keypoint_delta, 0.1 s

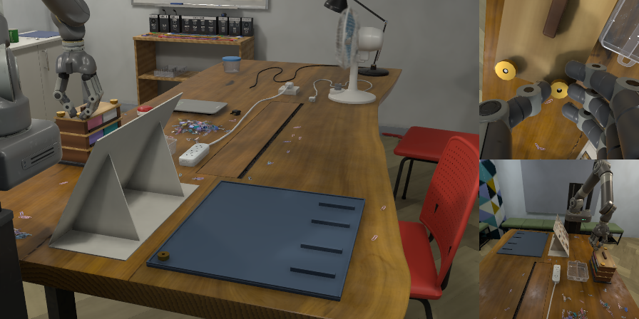R -468 432 1565, 0 100 0, 100 0 -2, 19, tips 0 -22 176, 30 16 177, 0 20 178, -30 15 177. Base. Camera 609, 0 35 94, 100 0 0

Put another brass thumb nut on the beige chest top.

R500501500517500510482499490t500504499i500499500m500492498r500500500 B500500500
